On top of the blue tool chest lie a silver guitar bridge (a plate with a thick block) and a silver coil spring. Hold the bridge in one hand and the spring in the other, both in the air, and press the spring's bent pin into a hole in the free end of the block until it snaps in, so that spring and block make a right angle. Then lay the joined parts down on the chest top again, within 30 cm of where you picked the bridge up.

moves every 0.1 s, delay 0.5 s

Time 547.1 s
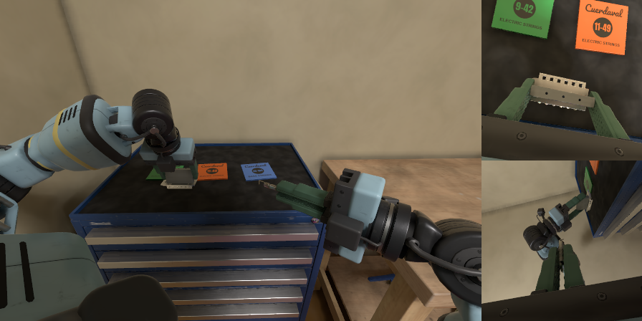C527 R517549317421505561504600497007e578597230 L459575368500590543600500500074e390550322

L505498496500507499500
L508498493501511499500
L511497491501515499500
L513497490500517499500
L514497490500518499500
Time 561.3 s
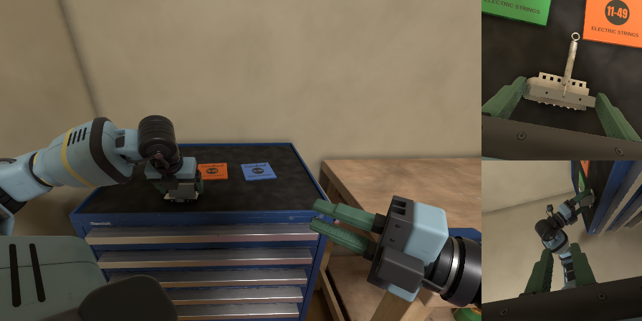C527 R529553308421505561504600497025e585602220 L459588368500590543600500500096e388554320

L500469489
L500464487
L500464487
L500466489
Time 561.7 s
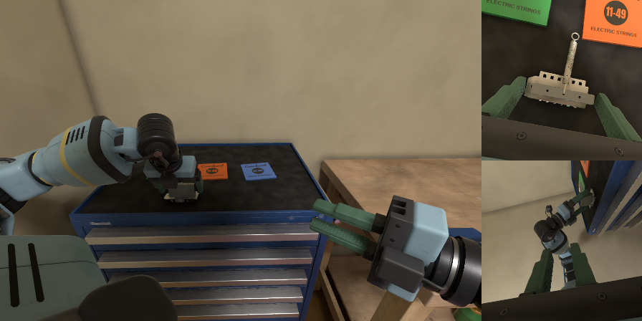C527 R529553308421505561504600497025e585602220 L459586367500590543600500500096e388554320

L500474491
L500485495
L500493498
hold
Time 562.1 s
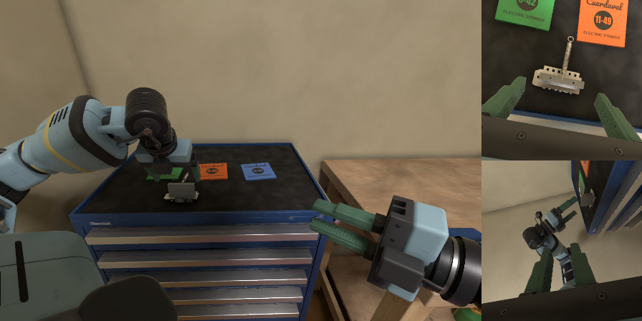C527 R529553308421505561504600497025e585602220 L459572363500590543600500500096e389551321

hold
L500500500
hold
hold
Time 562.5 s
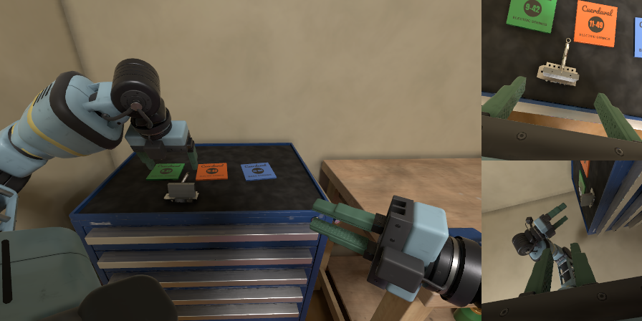C528 R528554307421505562504600497025e583603218 L459563359501590543600500499096e390547323

hold
hold
hold
hold
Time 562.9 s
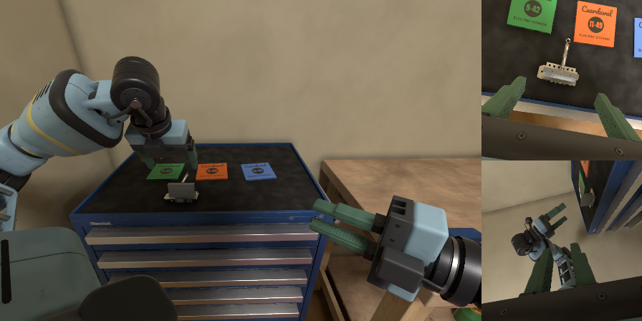C527 R529553308421505561504600497025e585602220 L459562359500590543600500500096e391545323

hold
hold
hold
hold
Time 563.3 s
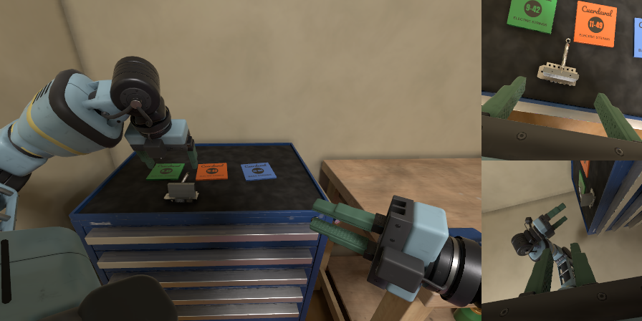C527 R529553308421505561504600497025e585602220 L459562359500590543600500500096e391545323

done
